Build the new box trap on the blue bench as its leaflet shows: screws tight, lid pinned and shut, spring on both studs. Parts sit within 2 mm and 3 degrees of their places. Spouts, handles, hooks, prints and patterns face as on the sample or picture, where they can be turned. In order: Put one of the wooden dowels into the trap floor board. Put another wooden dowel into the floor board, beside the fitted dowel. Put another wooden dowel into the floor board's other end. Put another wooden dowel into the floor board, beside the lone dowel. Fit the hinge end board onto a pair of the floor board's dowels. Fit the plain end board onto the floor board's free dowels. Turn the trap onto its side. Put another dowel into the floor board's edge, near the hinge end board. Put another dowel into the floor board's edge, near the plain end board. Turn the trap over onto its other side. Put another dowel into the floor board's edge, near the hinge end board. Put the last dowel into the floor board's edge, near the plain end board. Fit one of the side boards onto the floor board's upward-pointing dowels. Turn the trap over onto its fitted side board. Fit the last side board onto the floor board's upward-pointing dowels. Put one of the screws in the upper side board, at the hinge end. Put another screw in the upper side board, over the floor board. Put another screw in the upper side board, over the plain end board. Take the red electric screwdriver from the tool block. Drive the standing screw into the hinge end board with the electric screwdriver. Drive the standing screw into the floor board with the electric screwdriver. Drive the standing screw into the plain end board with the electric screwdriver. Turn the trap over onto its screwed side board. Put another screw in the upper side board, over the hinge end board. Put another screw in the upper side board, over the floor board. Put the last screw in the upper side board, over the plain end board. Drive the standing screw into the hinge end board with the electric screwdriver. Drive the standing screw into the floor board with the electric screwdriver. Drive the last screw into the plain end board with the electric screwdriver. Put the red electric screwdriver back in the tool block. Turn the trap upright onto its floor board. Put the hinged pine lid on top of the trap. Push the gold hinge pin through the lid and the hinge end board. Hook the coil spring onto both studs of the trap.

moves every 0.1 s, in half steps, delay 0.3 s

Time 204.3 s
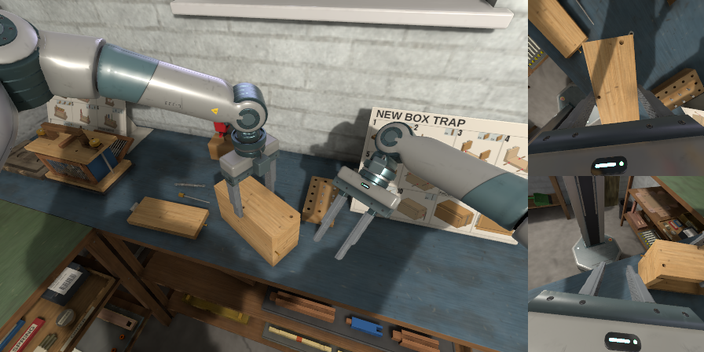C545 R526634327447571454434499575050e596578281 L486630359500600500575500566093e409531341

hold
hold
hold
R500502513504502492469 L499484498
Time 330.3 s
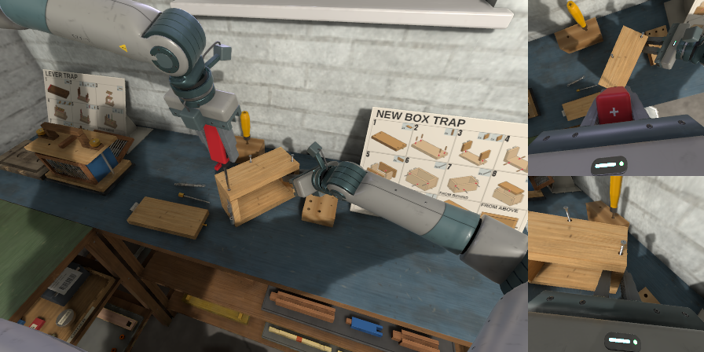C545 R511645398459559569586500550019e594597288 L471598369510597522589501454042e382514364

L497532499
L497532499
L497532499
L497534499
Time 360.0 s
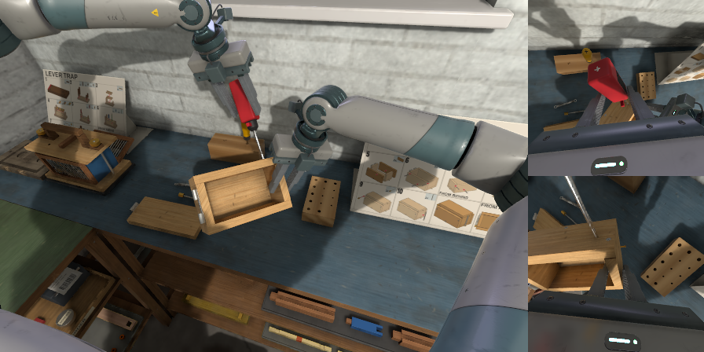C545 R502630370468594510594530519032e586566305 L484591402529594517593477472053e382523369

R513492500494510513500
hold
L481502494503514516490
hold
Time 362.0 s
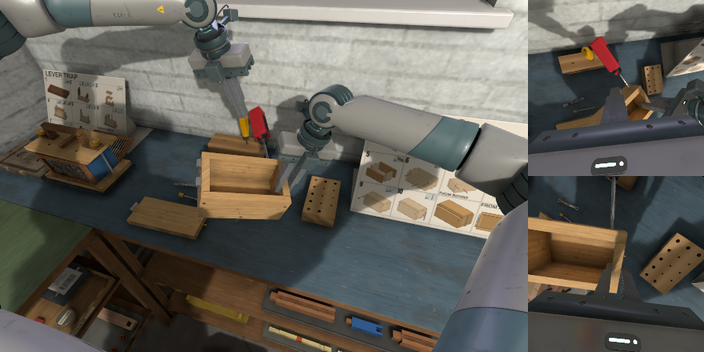C545 R504630370466594508593533514019e587567304 L481592402522596515592485465000e384523369

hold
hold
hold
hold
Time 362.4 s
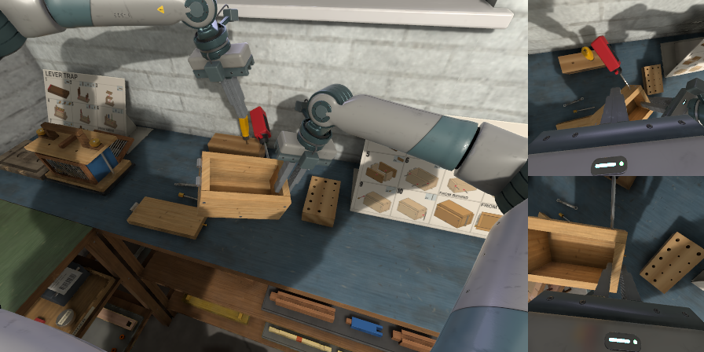C545 R504630370466594507594533513019e587566305 L481592402522596515592485465000e384523369

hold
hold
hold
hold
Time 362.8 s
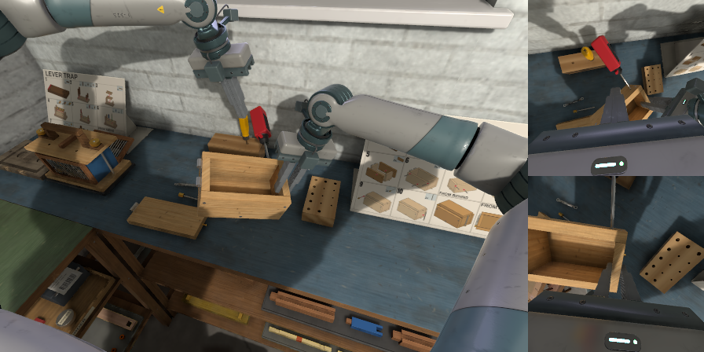C545 R504630370466594507594533513019e587566305 L481592402522596515592485465000e384523369

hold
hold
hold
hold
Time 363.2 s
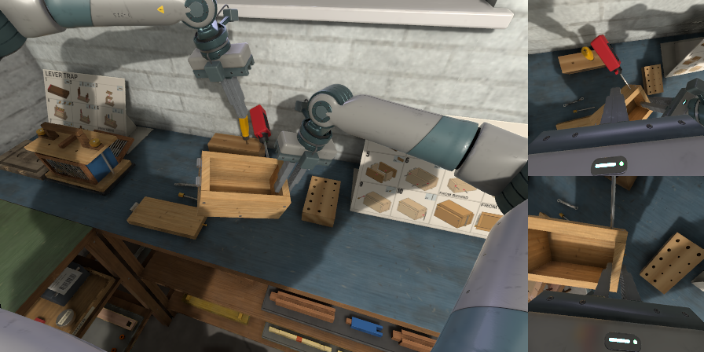C545 R504630370466594508593533514019e587567304 L481592402522596515592485465000e384523369

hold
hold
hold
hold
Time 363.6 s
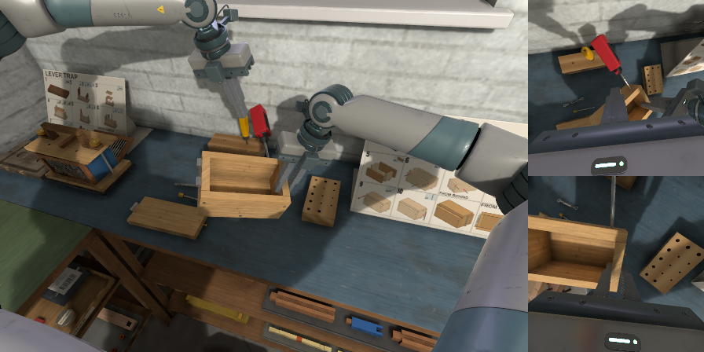C545 R504630370466594507594533513019e587566305 L481592402522596515592485465000e384523369

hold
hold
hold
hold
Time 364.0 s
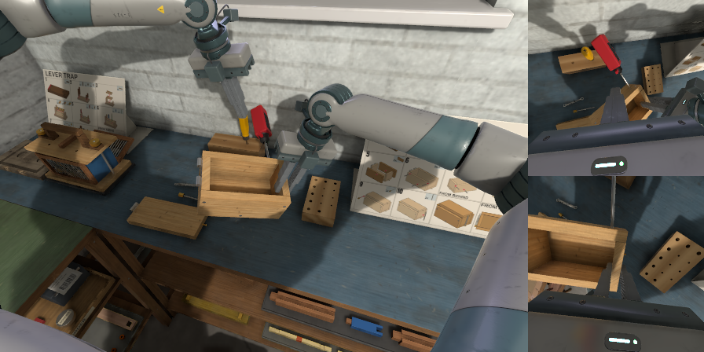C545 R504630370466594507594533513019e587566305 L481592402522596515592485465000e384523369

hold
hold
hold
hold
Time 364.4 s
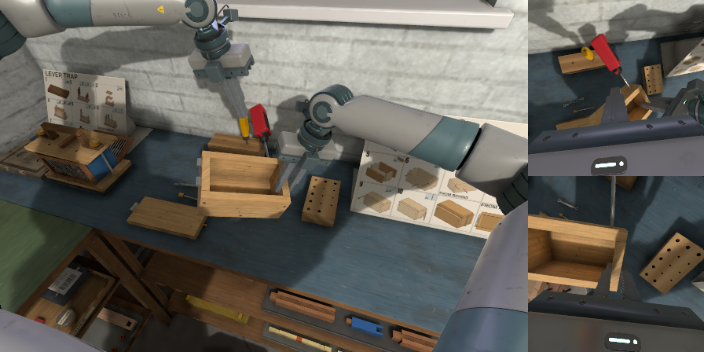C545 R504630370466594507593533514019e587567304 L481592402522596515592485465000e384523369

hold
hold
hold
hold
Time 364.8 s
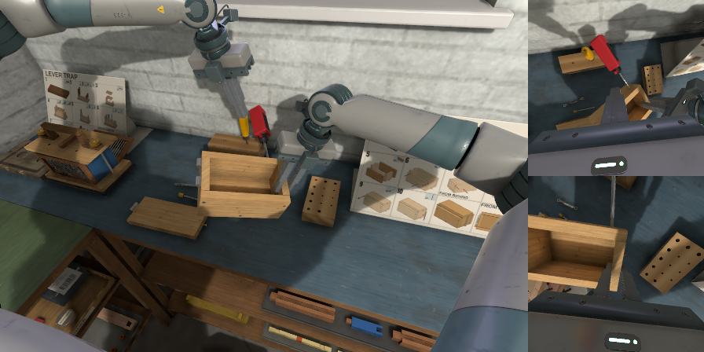C545 R504630370466594507594533513019e587566305 L481592402522596515592485465000e384523369

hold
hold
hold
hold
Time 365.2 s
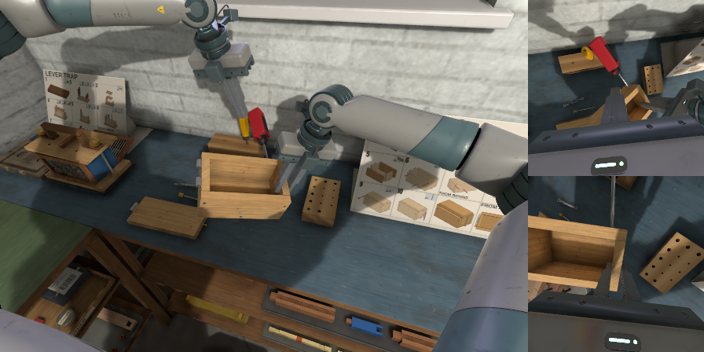C545 R504630370466594507593533513019e587566305 L481592402522596515592485465000e384523369

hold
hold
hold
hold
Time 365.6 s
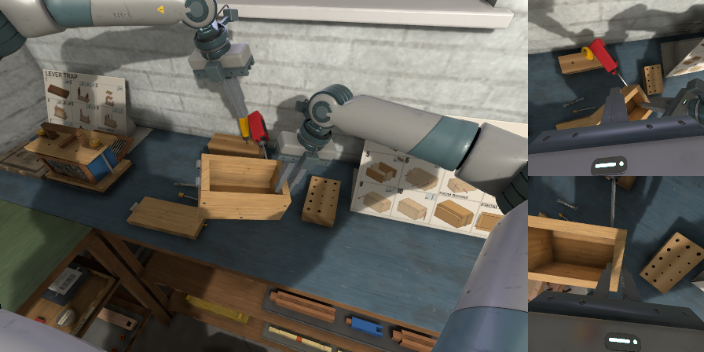C545 R504630370466594507594533513020e587566305 L481592402522596515592485465000e384523369

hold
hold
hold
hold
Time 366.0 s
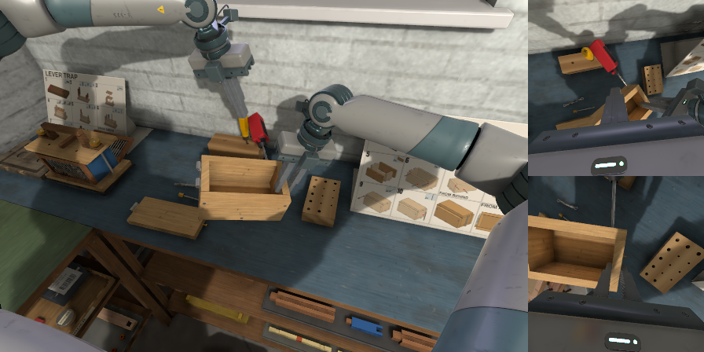C545 R504630370466594507594533513020e587566305 L481592402522596515592485465000e384523369

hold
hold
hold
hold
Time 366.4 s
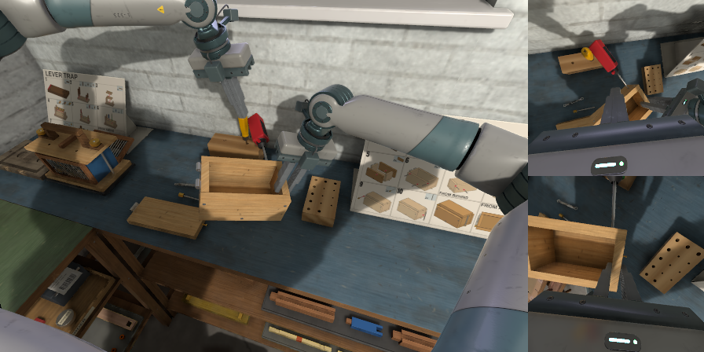C545 R504630370466594508594533513020e587566304 L481592402522596515592485465000e384523369

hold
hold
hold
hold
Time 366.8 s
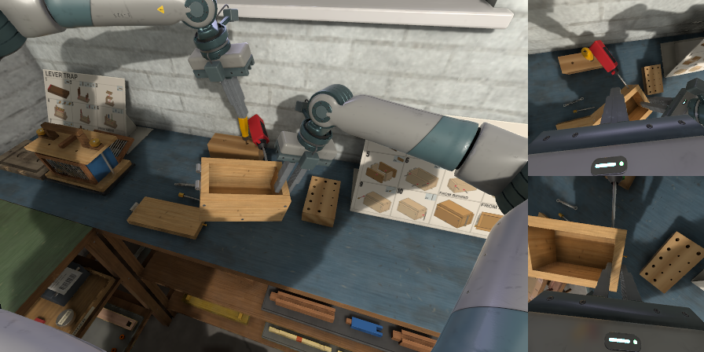C545 R504630370466594507594533513021e587566305 L481592402522596515592485465000e384523369

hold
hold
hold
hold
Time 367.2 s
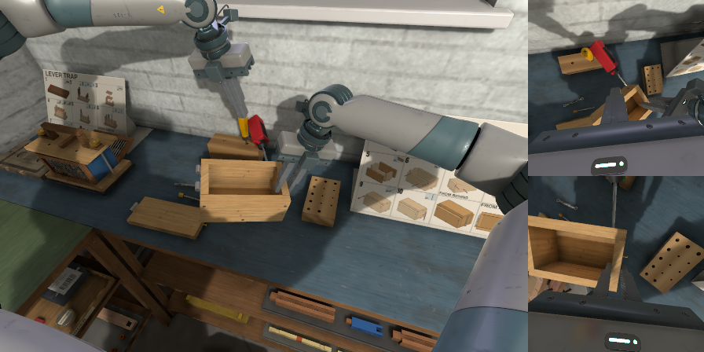C545 R504630370466594508594533513021e587566305 L481592402522596515592485465000e384523369

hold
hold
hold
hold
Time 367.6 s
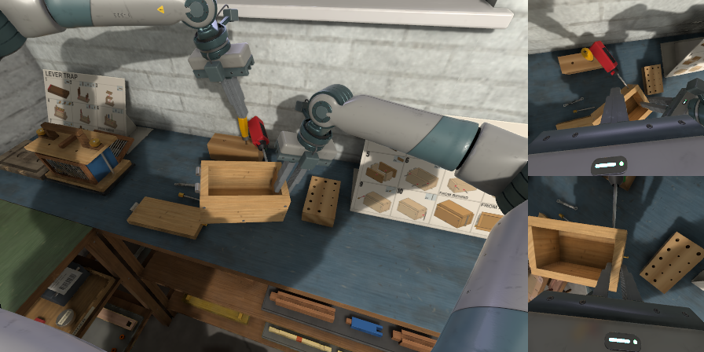C545 R504630370466594508594533513021e587566304 L481592402522596515592485465000e384523369

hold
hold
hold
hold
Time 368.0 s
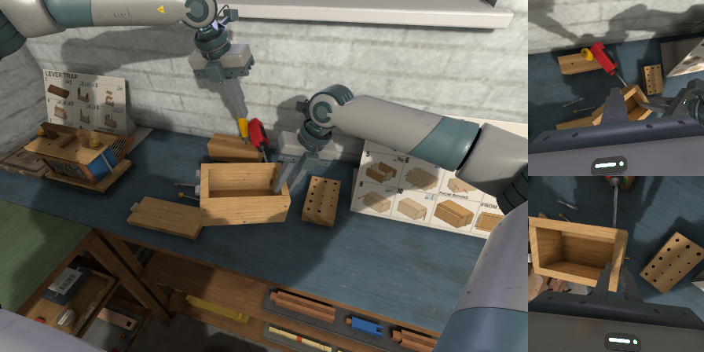C545 R504630370466594507594533513022e587566305 L481592402522596515592485465000e384523369

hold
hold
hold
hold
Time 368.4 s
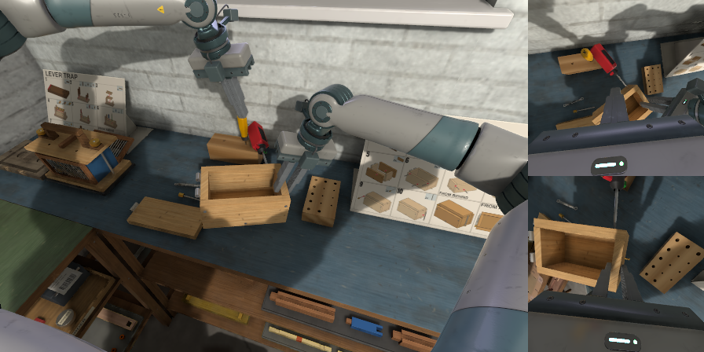C545 R504630370466594507594533513023e587566305 L481592402522596515592485465000e384523369

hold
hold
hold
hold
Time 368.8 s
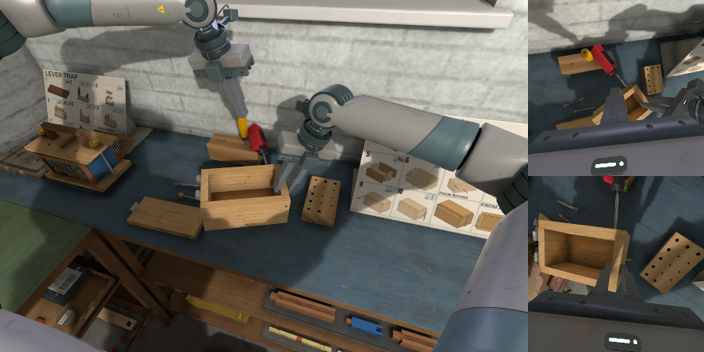C545 R504630370466594508594533513023e587566304 L481592402522596515592485465000e384523369

R498494494
R503498491
R511504484
R518508477
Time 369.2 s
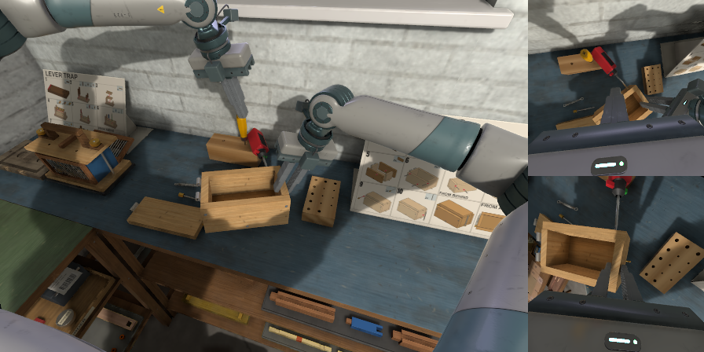C545 R504630370466594508594533513023e587566304 L481592402522596515592485465000e384523369

R520510472
R522512471
R518508477
R513500483
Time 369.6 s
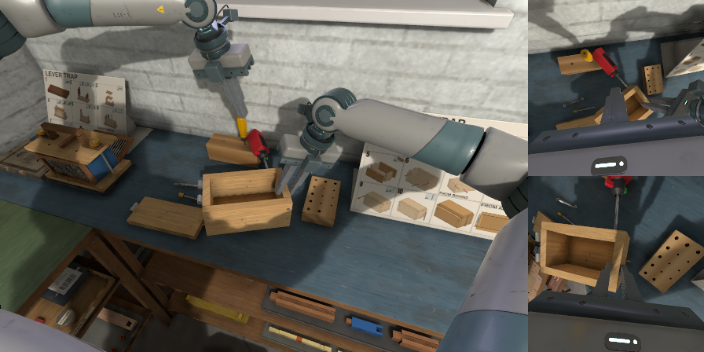C545 R505631369466594508593533513023e589567302 L481592402522596515592485465000e384523369

hold
hold
hold
hold
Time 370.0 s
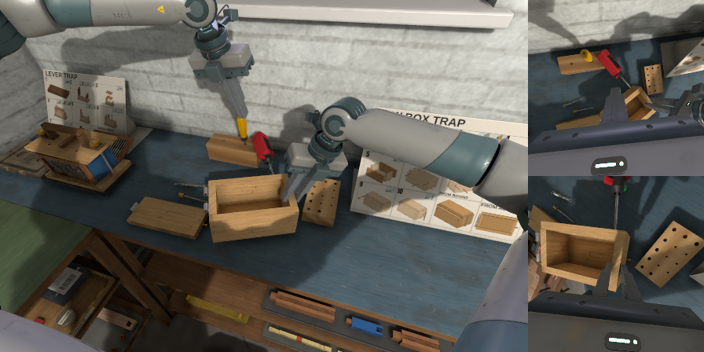C545 R509634365466594508593533514022e592569298 L481592401522596515592485465000e384523369

R497492497
hold
R499494496501500504500
R499496496500500500500
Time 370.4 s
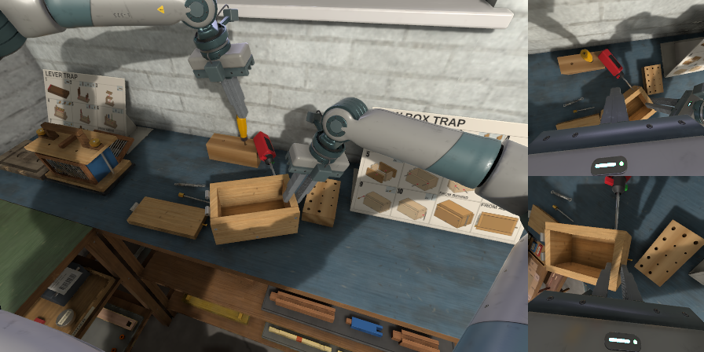C545 R510634364466594508593533513023e592569298 L481592402522596515592485465000e384523369

R499498498501500496500
R497500497501502491500
R497504497502498489500
R497508497503496484500
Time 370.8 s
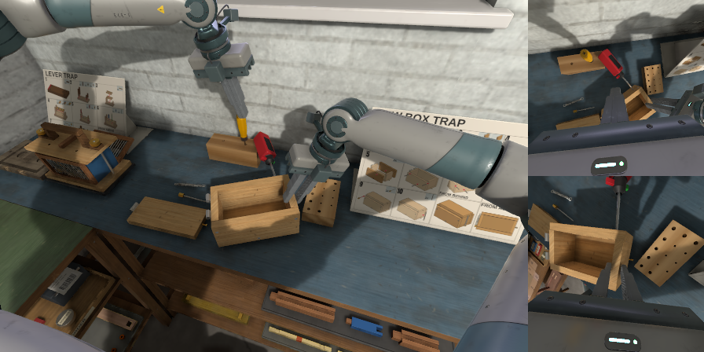C545 R510634364466594509593532514023e592569298 L481592402522596515592485465000e384523369

R497510497503496478500
R497510499504496473500
R497510497504496473500e468480536
R497508497505494477500e470480531
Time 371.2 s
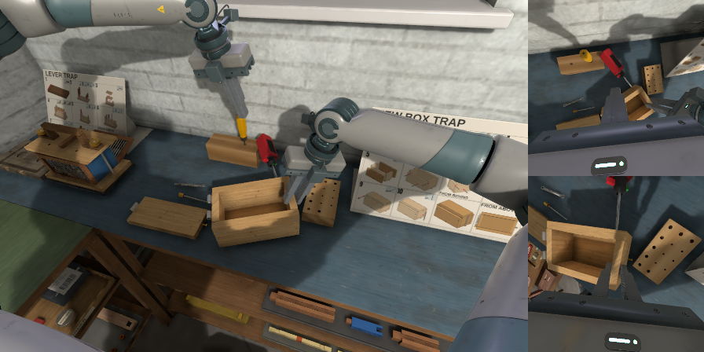C545 R510636364474596509596525513022e591567300 L482592401522596515592485465000e384523369

R499506496504494480500
R499506496503494484500
hold
R501506497502496493500
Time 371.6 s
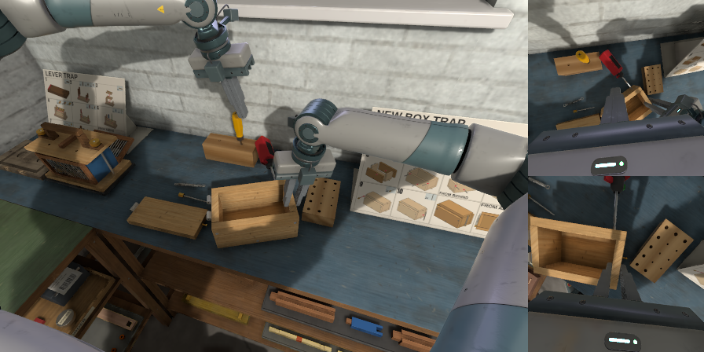C545 R510638364488599510599511513019e586564306 L481592402522596515592485465000e384523369

hold
hold
hold
hold
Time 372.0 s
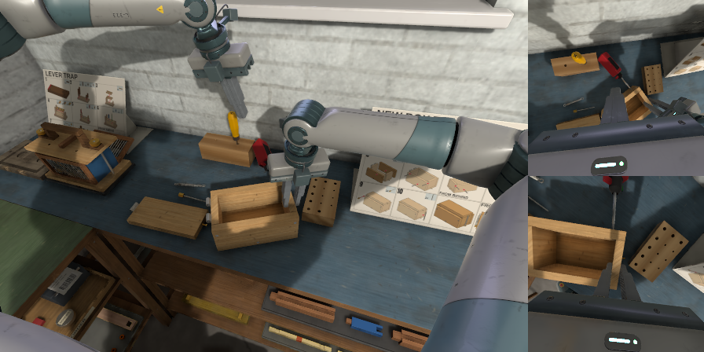C545 R510638364494599511599504515019e583562309 L481592401522596515592485465000e384523369

hold
hold
hold
hold
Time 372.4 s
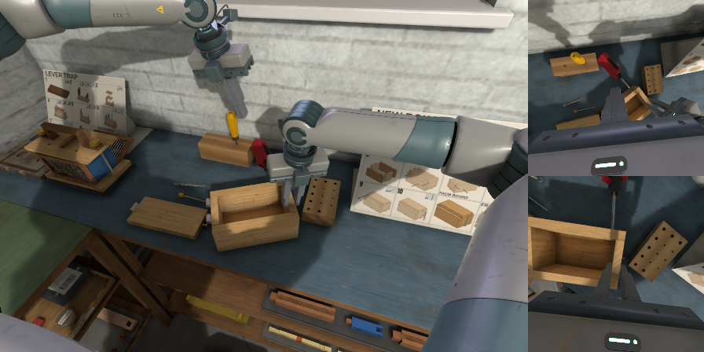C545 R510638364495599511599503516019e583562309 L481592401522596515592485465000e384523369

hold
hold
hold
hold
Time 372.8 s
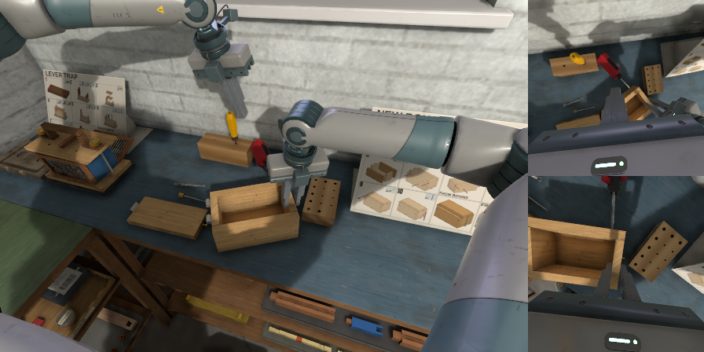C545 R510638364495599511599503515019e583561309 L481592401522596515592485465000e384523369

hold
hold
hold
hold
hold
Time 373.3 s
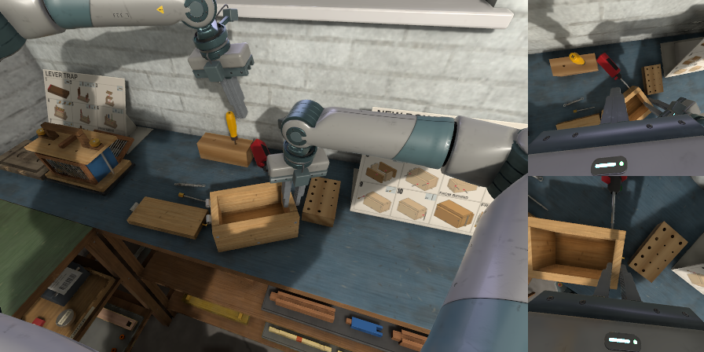C545 R510638364495599511599503516019e583562309 L481592401522596515592485465000e384523369

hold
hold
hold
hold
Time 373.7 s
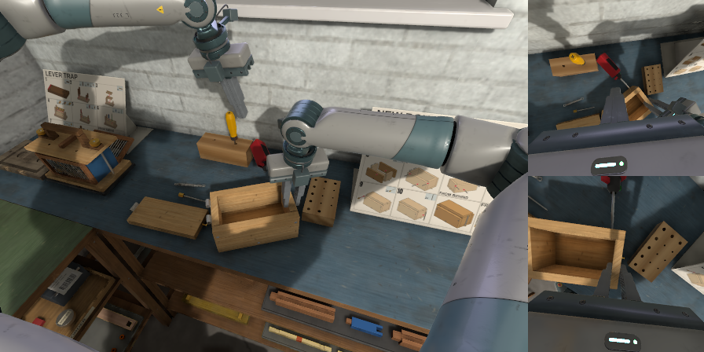C545 R510638364495599511599503516019e583561309 L481592401522596515592485465000e384523369

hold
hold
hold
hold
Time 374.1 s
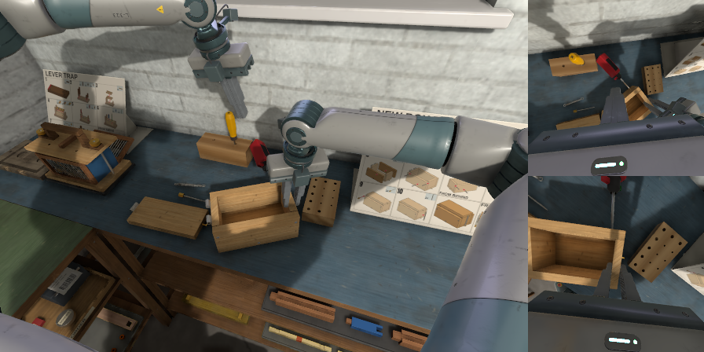C545 R510638364495599512599503516019e583561309 L481592401522596515592485465000e384523369

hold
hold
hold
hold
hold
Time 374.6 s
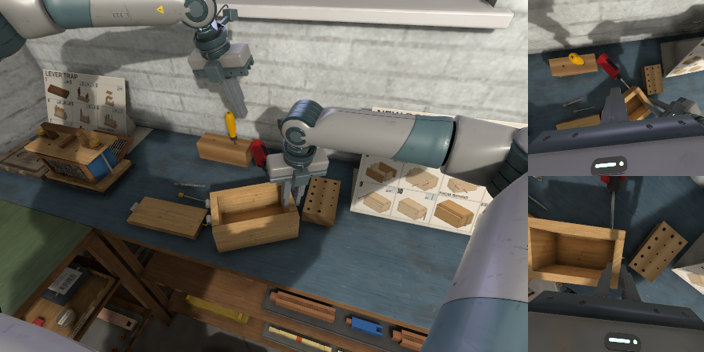C545 R510638364495599511599503516019e583561309 L481592401522596515592485465000e384523369

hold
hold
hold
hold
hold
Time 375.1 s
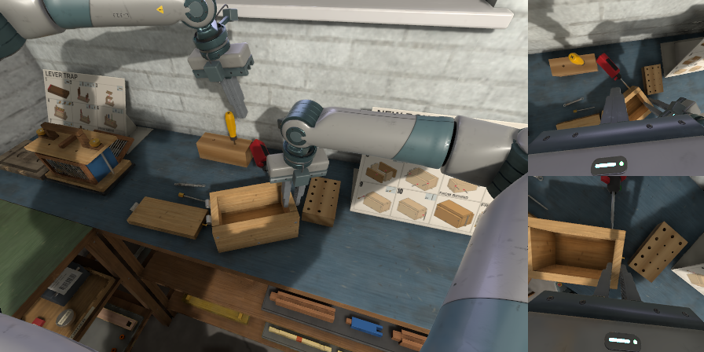C545 R510638364495599512599503516019e583561309 L481592401522596515592485465000e384523369

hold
R501506497500502500510 L499496498500500500540
R501512497500502500507 L496486493499500503540
L489468485496502508540
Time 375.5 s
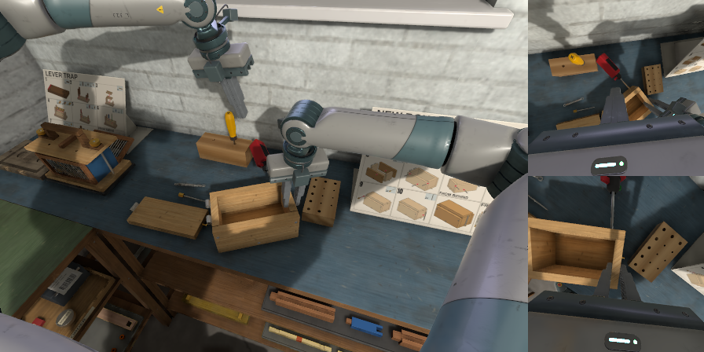C545 R510638364495599511599503516019e583561309 L481592401522596515592485465000e384523369

R499504498496500499500 L476438472492504513534
R499506496489500498500 L463412460486506522500e523450482
R499514496475498494500 L455392454484508527500
R501522496463498491500 L454390452482508529500
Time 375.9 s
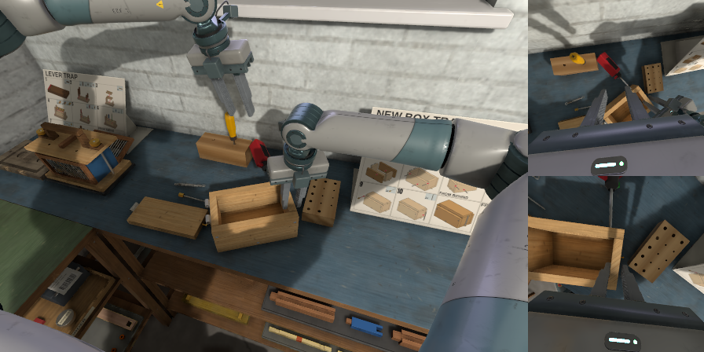C545 R510640364495599511599503515026e583562309 L480589401520597513592486464057e385522369

R501530497452498489500 L461410460485506524500
R502532499446498489500 L471436472489504516500
R499532498441498488500 L483466482
R499530496441498488500
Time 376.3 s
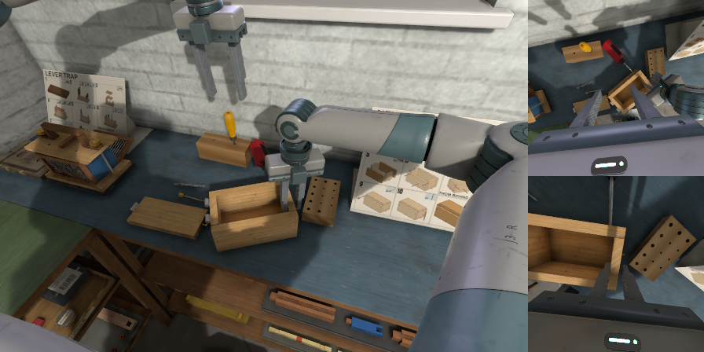C545 R510642364499600496599502516026e578563313 L473572393506600504592496461068e388513365

R499526496444498489500
R499522496450498489500
R499516496461498492500e408530541
R499510496475500494500e432518529
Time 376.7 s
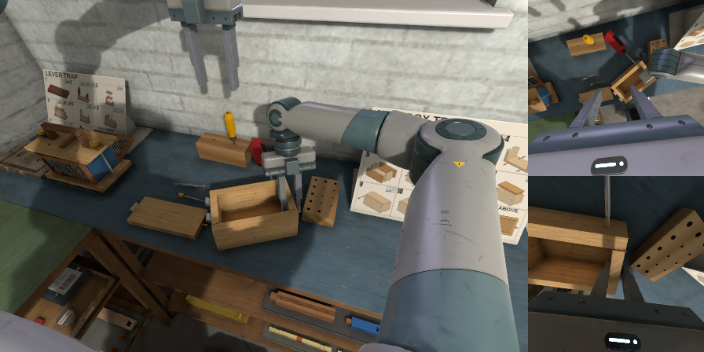C545 R510648364505593463599501517026e563568324 L470566391501600500592500460068e390510363

R499504498486500496500e457508517
hold
L501496497
R501498497
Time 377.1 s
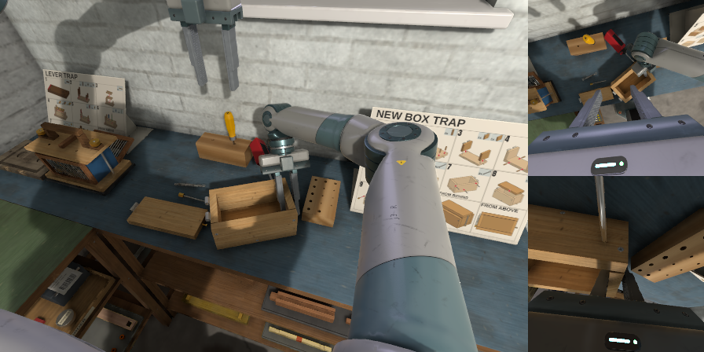C545 R510651364509582443599501517026e549573332 L470566391501600500592500460068e390509363

hold
hold
hold
hold
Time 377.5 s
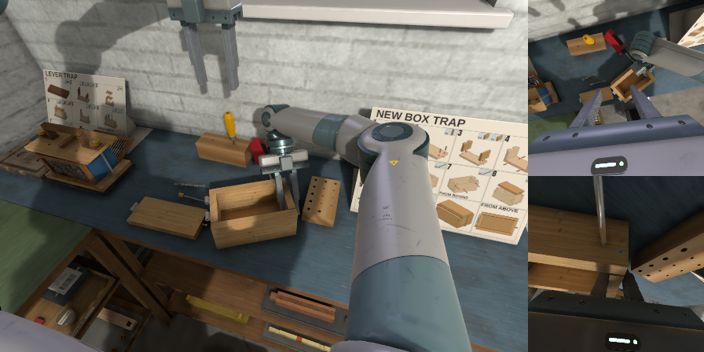C545 R510651364510581442599500517026e546574333 L470566391501600500592499460068e390510363

L503500495
hold
hold
hold
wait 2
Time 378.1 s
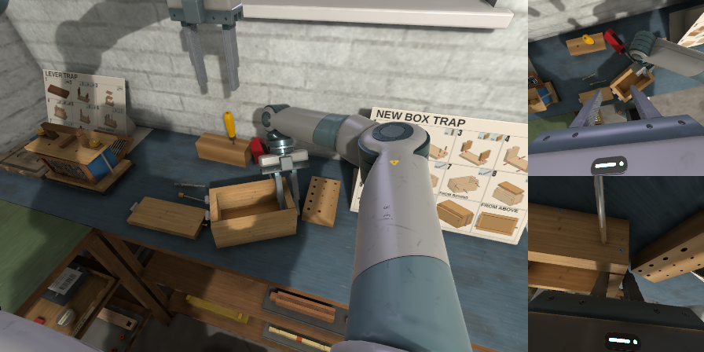C545 R510651364510581442599500517026e546573332 L471566391501600500592500460068e390510363

R499498498500500500474
hold
R501498497
hold
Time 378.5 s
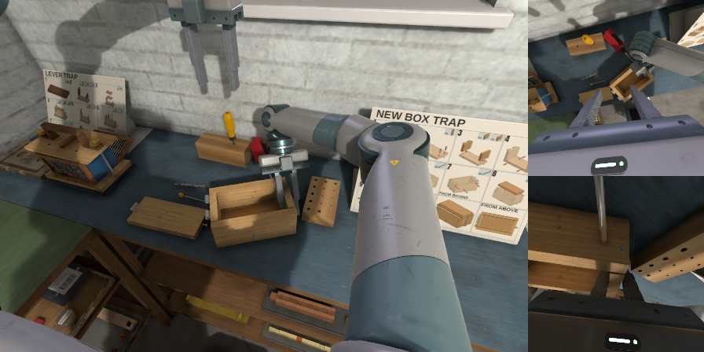C545 R510651364510581442599500517026e546574332 L471566391501600500592500460068e390510363

hold
hold
hold
hold
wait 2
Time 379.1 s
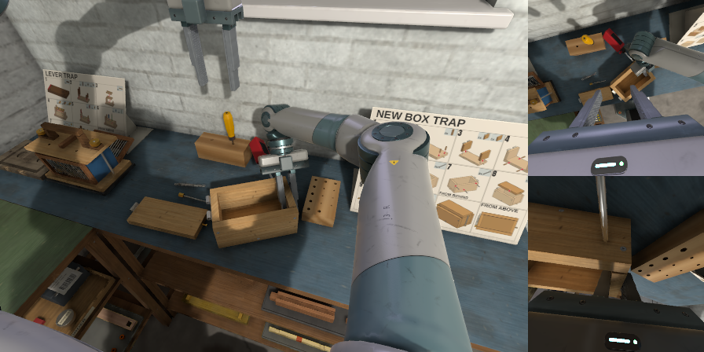C545 R510651364510581442598500518019e546573333 L471566391501600500592500460068e390510363

hold
hold
hold
hold
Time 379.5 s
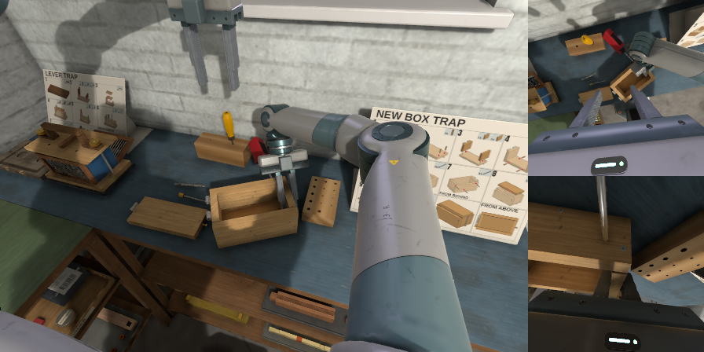C545 R510651364510581442598500517020e546573333 L471566391501600500592500460068e390510363

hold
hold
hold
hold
